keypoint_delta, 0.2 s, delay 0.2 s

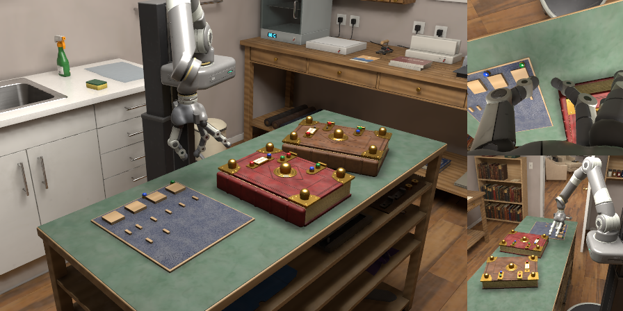R -141 643 1427, 1 100 1, 86 -1 51, 23, tips 0 -24 176, 30 125 157, 0 22 178, -30 124 157. Base. Camera 1616, 0 42 91, 100 0 0

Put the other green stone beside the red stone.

R444541474496499492500500503t500500500i500500500m500500500r500500500 B500500500
